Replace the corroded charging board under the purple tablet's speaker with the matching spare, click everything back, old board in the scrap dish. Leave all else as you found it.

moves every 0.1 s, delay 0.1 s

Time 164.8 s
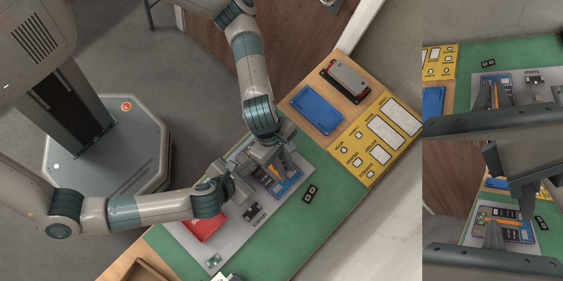C573 R535784324555564554570499429000e413740281 L550776315536587466431500427018e516735420

L480526512
L490525505
L496517501
L499509500
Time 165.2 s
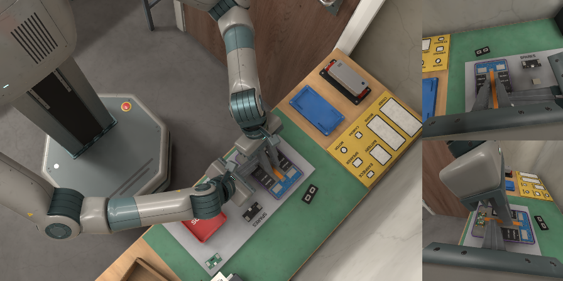C573 R535784324555564554570499429000e413740281 L546783318534587465429500430018e513737425

hold
hold
hold
L500499500500500500482
hold
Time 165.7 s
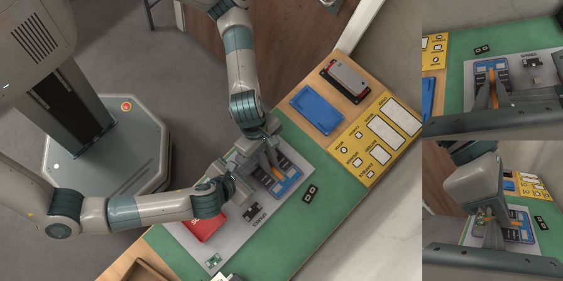C573 R535784324555564554570499429000e413740281 L545785318534587465429500430018e512738425

hold
hold
hold
L500497499
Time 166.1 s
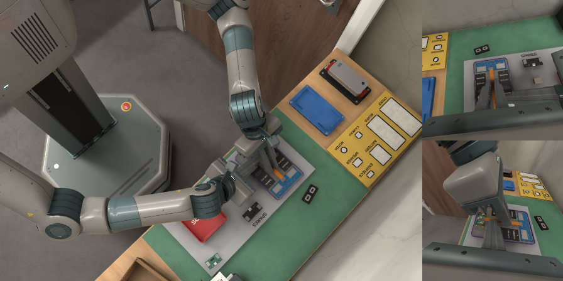C573 R535784324555564554570499429000e413740281 L546785318534587465429500430011e512738425

L499495500
L500493499
L500492500
L500494500
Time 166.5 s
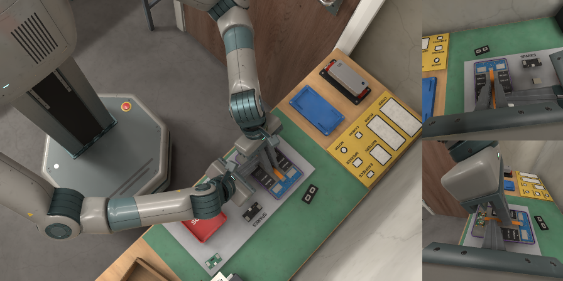C573 R535784324555564554570499429000e413740281 L546783318534587465429500430011e513737425

hold
hold
hold
L504491503
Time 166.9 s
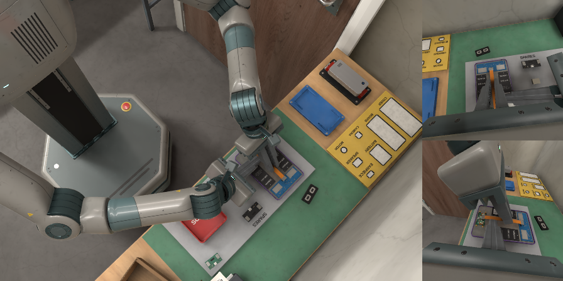C573 R535784324555564554570499429000e413740281 L546782318534587465429500430011e513737425

L510483509500498500500
L524482521500496500500
R495515499 L536489533501494500500
R495508499 L546496542501492500500
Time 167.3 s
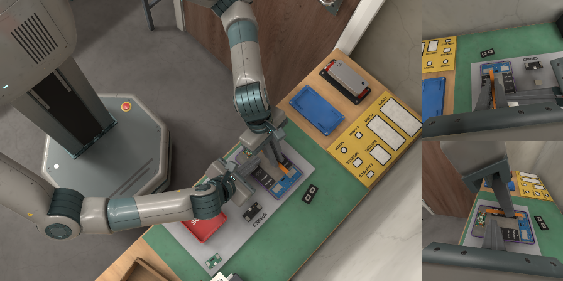C573 R535784324555564554570499429000e413740281 L550778322535587466431500428011e515735427

R496501499 L548501544500492500500
R499493500 L543511540500492499500
R503486501 L534520532500494499500
R510485504 L520527521500496499500
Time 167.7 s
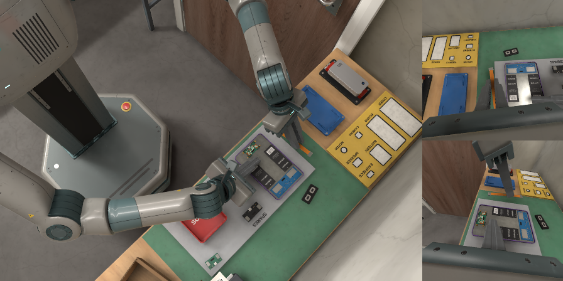C573 R535784324553566553570500429000e413740280 L565779336537588469437500422011e517729437

R513489506 L509527511
R510496505 L501520504
R506498503
hold
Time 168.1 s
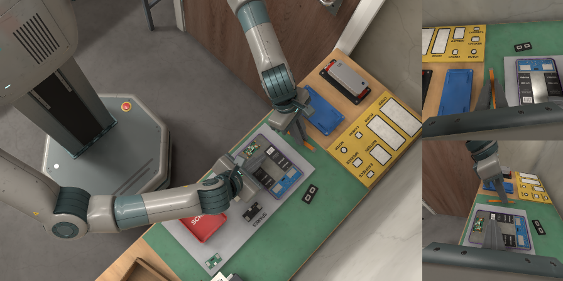C573 R539780325553567553570500429000e417737281 L569788340539587470439500421011e515730440

hold
hold
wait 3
R498500500
hold
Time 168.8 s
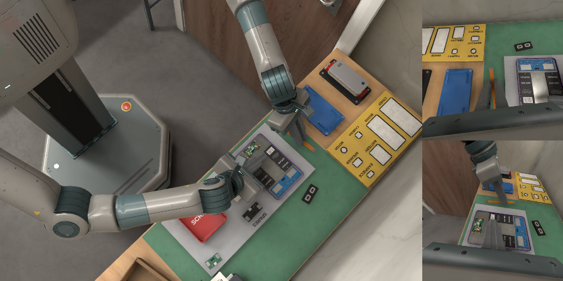C573 R539781325553567552570500429000e418736281 L569788340539587470439500421011e514730440

L498498501
hold
hold
L499499500
hold
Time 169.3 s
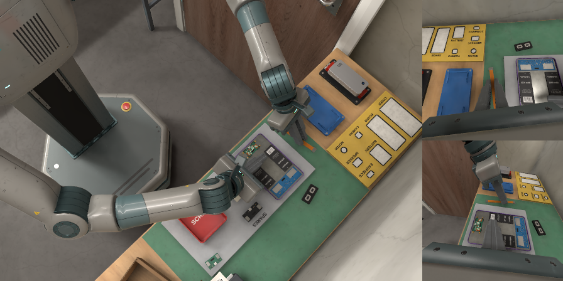C573 R539781325553567552570500429000e418737281 L569788340539587470439500421011e514730440

R498503500 L499499500500500500510
R499511500 L499499500500500500507
R499518500 L499493500
R499520500 L499482500
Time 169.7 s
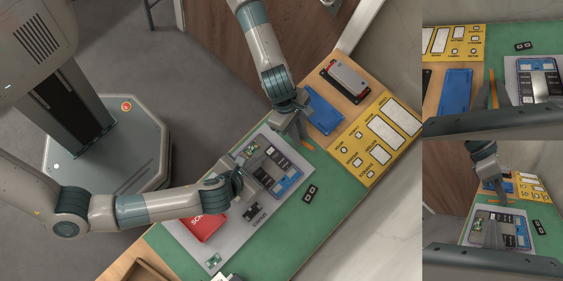C573 R539782325553567552570500429000e418737281 L569788340539587470439500421020e514730440

R499520500 L492470501
R497522500 L480463503500501499500
R496525499 L464468504500503499500
L450480505499504499500
